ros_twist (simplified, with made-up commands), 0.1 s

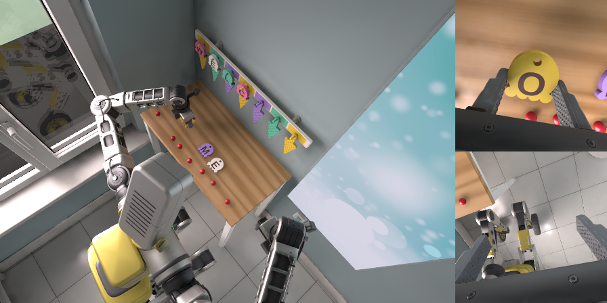R 330 -233 287, 0 0 -100, 0 -100 0, 110. L 387 388 63, 13 2 -99, 2 -100 -1, 57. Base. Camera 98 -226 1178, 29 32 -90, 84 -54 8

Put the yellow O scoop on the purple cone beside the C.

right_twist: {linear: {x: 0.000, y: 0.000, z: 0.000}, angular: {x: 0.00, y: 0.00, z: 0.00}}
right_gripper: {position: 0.110}
left_twist: {linear: {x: 0.091, y: -0.151, z: 0.159}, angular: {x: 0.09, y: -0.97, z: 0.07}}
left_gripper: {position: 0.047}
cmd_vel: {linear: {x: 0.000, y: 0.000}, angular: {z: 0.00}}
